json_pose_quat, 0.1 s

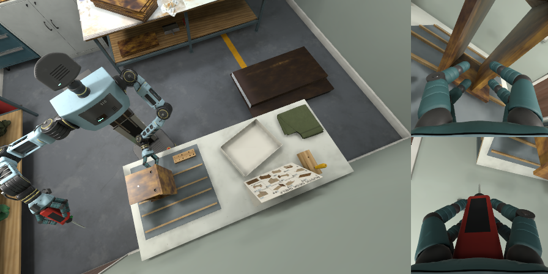R 463 -440 511, 74 -6 -67, 8 100 0, 35, tips 19 -27 129, 19 24 129, -19 25 130, -19 -24 130. L 439 -33 158, 94 -30 -17, -17 -84 52, 32, tips 19 24 131, 19 -24 131, -19 -24 131, -19 24 131. Base. Camera 876 147 1335, -27 20 -94, 67 74 -4
{"right": {"position": [0.463, -0.440, 0.511], "rotation": [0.407, 0.039, 0.913, -0.017], "gripper": 0.035, "thumb": [0.019, -0.027, 0.129], "index": [0.019, 0.024, 0.129], "middle": [-0.019, 0.025, 0.130], "ring": [-0.019, -0.024, 0.130]}, "left": {"position": [0.439, -0.033, 0.158], "rotation": [0.270, 0.760, 0.095, 0.583], "gripper": 0.032, "thumb": [0.019, 0.024, 0.131], "index": [0.019, -0.024, 0.131], "middle": [-0.019, -0.024, 0.131], "ring": [-0.019, 0.024, 0.131]}, "base": [0.000, 0.000, 0.000]}

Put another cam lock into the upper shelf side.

{"right": {"position": [0.462, -0.439, 0.512], "gripper": 0.020, "thumb": [0.018, 0.004, 0.116], "index": [0.019, -0.020, 0.101], "middle": [-0.019, -0.020, 0.102], "ring": [-0.018, 0.020, 0.102]}, "left": {"position": [0.439, -0.027, 0.139], "rotation": [0.363, 0.742, 0.334, 0.454]}}
